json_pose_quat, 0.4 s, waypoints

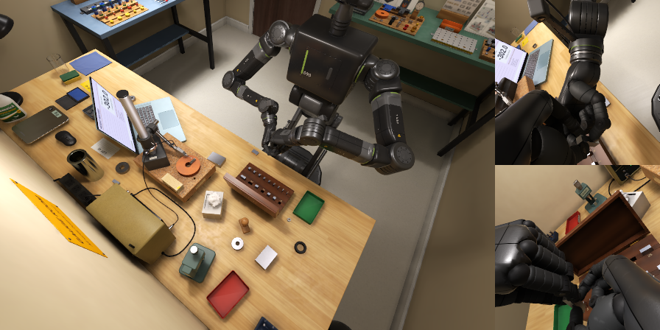R 393 60 939, 16 97 -21, 93 -22 -30, 2, tips 16 34 107, 18 57 108, 7 44 67, -10 41 59, -22 41 54. L 396 52 963, 1 3 -100, 11 99 3, 0, tips 15 -38 124, 17 -57 125, 7 -44 68, -10 -40 60, -21 -40 55. Base. Camera 943 254 1712, -45 -30 -84, -60 80 4
{"right": {"position": [0.393, 0.060, 0.939], "rotation": [0.478, -0.664, -0.404, -0.409], "gripper": 0.002, "thumb": [0.016, 0.034, 0.107], "index": [0.018, 0.057, 0.108], "middle": [0.007, 0.044, 0.067], "ring": [-0.010, 0.041, 0.059], "little": [-0.022, 0.041, 0.054]}, "left": {"position": [0.396, 0.052, 0.963], "rotation": [0.006, 0.057, 0.998, 0.016], "gripper": 0.000, "thumb": [0.015, -0.038, 0.124], "index": [0.017, -0.057, 0.125], "middle": [0.007, -0.044, 0.068], "ring": [-0.010, -0.040, 0.060], "little": [-0.021, -0.040, 0.055]}, "base": [0.000, 0.000, 0.000]}

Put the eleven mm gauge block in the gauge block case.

{"right": {"position": [0.392, 0.060, 0.939], "rotation": [0.472, -0.668, -0.412, -0.401], "gripper": 0.009, "thumb": [0.016, 0.028, 0.107], "index": [0.017, 0.064, 0.108], "middle": [0.007, 0.044, 0.068], "ring": [-0.010, 0.041, 0.061], "little": [-0.021, 0.041, 0.055]}, "left": {"position": [0.396, 0.052, 0.964], "thumb": [0.016, -0.047, 0.121], "index": [0.018, -0.047, 0.121], "middle": [0.007, -0.044, 0.064], "ring": [-0.010, -0.041, 0.057], "little": [-0.021, -0.040, 0.053]}}
